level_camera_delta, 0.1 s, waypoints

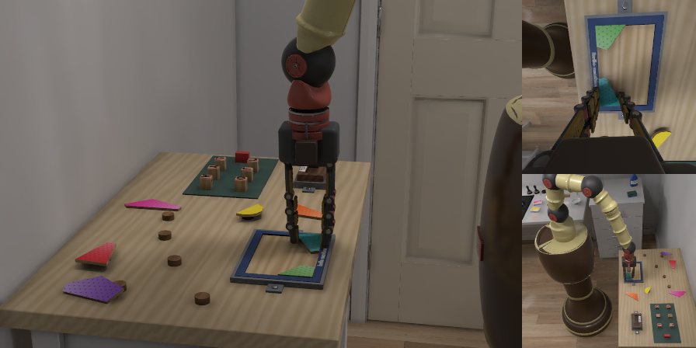R 77 503 1194, 2 100 -1, -98 2 17, 38. Base. Camera 533, 0 32 95, 100 1 0

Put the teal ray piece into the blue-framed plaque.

R502500502500500500497 B501500500
